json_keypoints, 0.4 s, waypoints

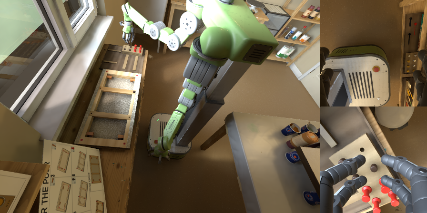R 508 -544 871, 0 0 -100, -50 -87 0, 22, tips 19 -19 147, 18 19 147, -18 19 147, -18 -19 146. L 148 348 572, 0 0 -100, 99 -11 0, 126, tips 18 74 147, 18 -74 147, -18 -74 147, -18 74 147. Base. Camera 276 654 1636, -9 -57 -82, -99 -5 14
{"right": {"points": [508.6, -544.0, 991.3, 518.9, -525.8, 871.3, 498.0, -562.3, 871.4], "thumb": [18.7, -19.0, 146.8], "index": [18.4, 19.1, 146.8], "middle": [-18.4, 18.9, 146.7], "ring": [-18.4, -19.0, 146.4]}, "left": {"points": [148.1, 347.6, 692.2, 220.5, 339.6, 572.1, 75.4, 356.2, 572.3], "thumb": [18.4, 74.0, 146.6], "index": [18.4, -74.1, 146.5], "middle": [-18.4, -74.1, 146.5], "ring": [-18.4, 74.1, 146.5]}, "base": [0.0, 0.0, 0.000]}

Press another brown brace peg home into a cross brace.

{"right": {"points": [507.6, -543.9, 977.6, 517.8, -525.7, 857.6, 497.0, -562.2, 857.6], "thumb": [18.7, -19.6, 146.9], "index": [18.4, 19.5, 146.8], "middle": [-18.4, 18.7, 146.7], "ring": [-18.4, -19.5, 146.4]}, "left": {"points": [148.1, 347.4, 692.4, 220.6, 339.5, 572.3, 75.4, 356.0, 572.5]}, "base": [0.0, 0.1, 0.000]}
